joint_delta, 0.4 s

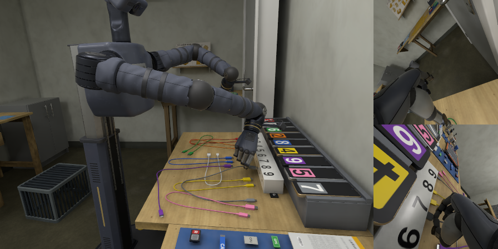R joints 75 -5 -105 49 -101 109 -34, 523 -51 23, -24 1 -97, -7 -100 1, 0, tips 15 40 107, 19 51 109, 7 45 63, -11 43 56, -22 42 51. L joints 112 63 -130 111 -95 105 -28, 387 413 145, -17 -7 -98, 34 -94 0, 71, tips 15 12 123, 15 -104 124, 6 -43 74, -10 -40 67, -21 -39 60. Torso joints 705. Base. Camera 535 -877 432, -26 93 -28, 97 25 -5

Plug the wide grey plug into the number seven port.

R502511502524500500515500t507526477i507475475m500500501r500500500l500500500 L500499500499501500499501t500500500i500498500m500500500r500500501l500500500 B500500500
